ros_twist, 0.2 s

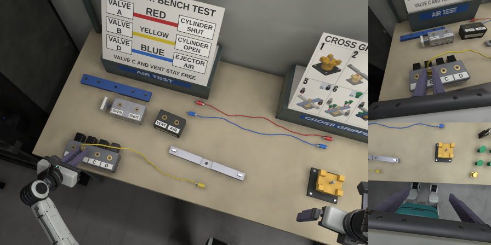R 301 -47 1118, 0 0 -100, 0 -100 0, 128. L 252 755 924, 71 3 -71, 3 -100 -1, 15. Base. Camera 130 309 2024, 31 13 -94, 39 -92 1

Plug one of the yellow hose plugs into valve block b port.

right_twist: {linear: {x: 0.000, y: 0.000, z: 0.000}, angular: {x: 0.00, y: 0.00, z: 0.00}}
right_gripper: {position: 0.128}
left_twist: {linear: {x: -0.008, y: 0.002, z: -0.056}, angular: {x: 0.00, y: 0.00, z: 0.00}}
left_gripper: {position: 0.000}
cmd_vel: {linear: {x: 0.000, y: 0.000}, angular: {z: 0.00}}
